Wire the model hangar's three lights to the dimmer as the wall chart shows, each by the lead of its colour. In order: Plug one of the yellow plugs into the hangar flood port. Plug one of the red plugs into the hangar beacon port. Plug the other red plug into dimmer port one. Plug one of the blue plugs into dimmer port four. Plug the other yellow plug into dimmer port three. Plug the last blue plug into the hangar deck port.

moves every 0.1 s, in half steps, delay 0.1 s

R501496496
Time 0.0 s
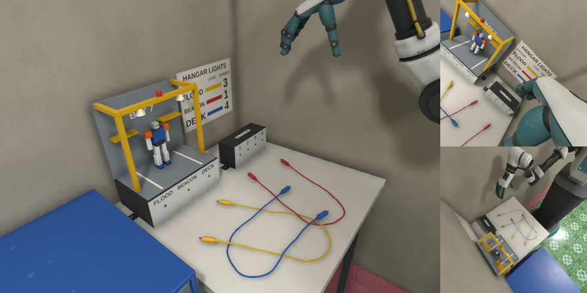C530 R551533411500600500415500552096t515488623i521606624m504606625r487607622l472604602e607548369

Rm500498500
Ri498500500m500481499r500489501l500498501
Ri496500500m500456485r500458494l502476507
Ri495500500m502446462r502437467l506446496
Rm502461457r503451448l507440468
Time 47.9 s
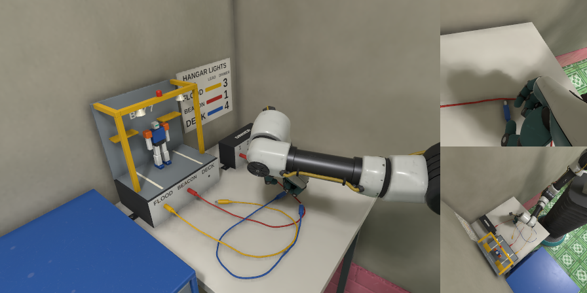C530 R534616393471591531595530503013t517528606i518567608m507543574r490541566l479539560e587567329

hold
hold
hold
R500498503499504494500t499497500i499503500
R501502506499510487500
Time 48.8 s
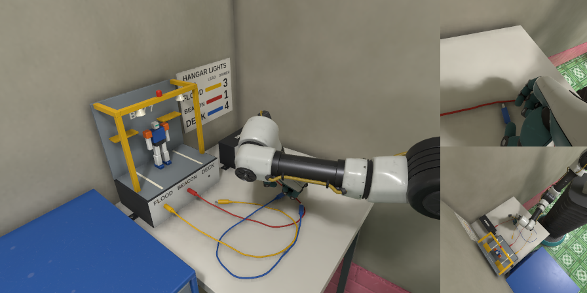C530 R535619394484593533598519493017t517524606i517570608m507543574r490541566l479539560e578565329

R501518508497520478500
R500524507497518480500
R503530502498512486500
R503532500
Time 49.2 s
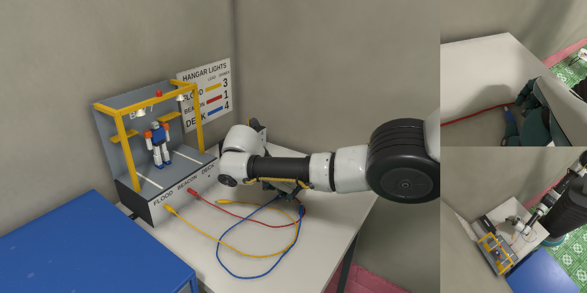C530 R536623396504595531598503479017t517525606i517570608m507543574r490541566l479539560e563557331

R504524498
R502510497
hold
hold
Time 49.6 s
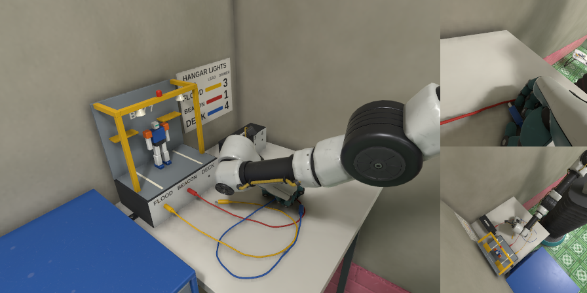C530 R536628396508595531597500477017t517525606i517570608m507543574r490541566l479539560e556551332

hold
Rt501505500i501495500
R502498497498498499500
hold
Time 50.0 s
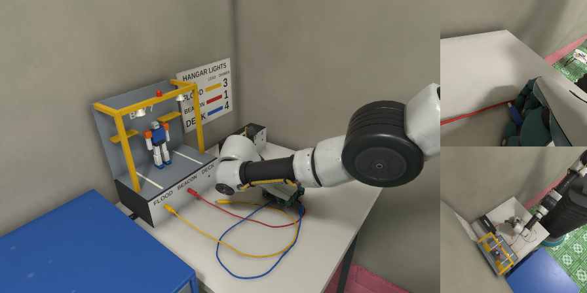C530 R536628396507595531597500477016t517525606i517569608m507543574r490541566l479539560e556552332

R502498497500496500500i501495500
Ri500495500
Rt499501500i500495500
R502498497500498500500t499503500i500495500
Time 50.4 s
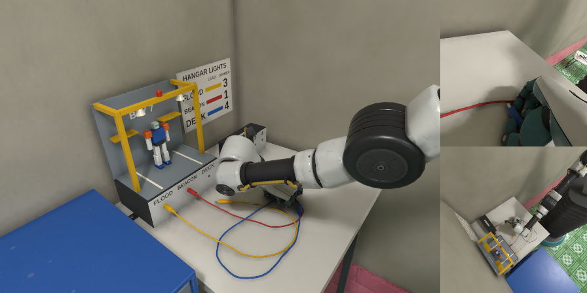C530 R536628396507595531598500479009t518529606i518563608m507543574r490541566l479539560e557552332

Rt500504500i501495500
R501498496500496500500t500504500i501495500
Rt500502499i500497498
Rt501509496i502491495m500500498r500500497l500500498
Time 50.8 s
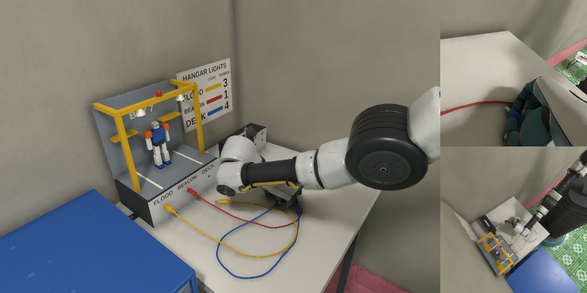C530 R536628396507595531598499480004t518533606i519559608m507543574r490541566l479539560e557553332

R501496498499496502500t502515492i503485491m500500497
R501482498501492506500t502516491i503484490m500500497r500500497l501500497
R501464498503488510500t502516492m500500497r500500497
R505448504502482514500t502514494i502486492m500500497l501500498
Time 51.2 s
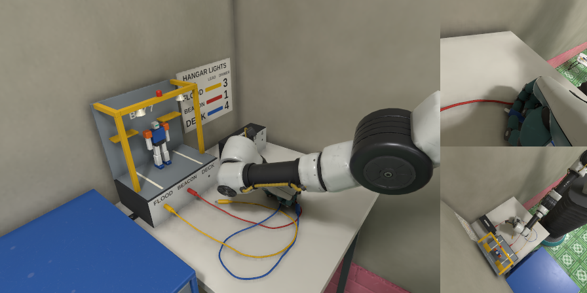C530 R536628396506595531598500482000t517535605i519557607m507543572r491540564l479539558e560555331

R510432517501472516500t503514493m500500497r499500497l500500498
R516428536501462516500t503515492i502484491m500500497l500500498
R520442564499450512500i501484490m500500497r500500497l500500498
R524464592499442504500m500500497r500501497l500501498
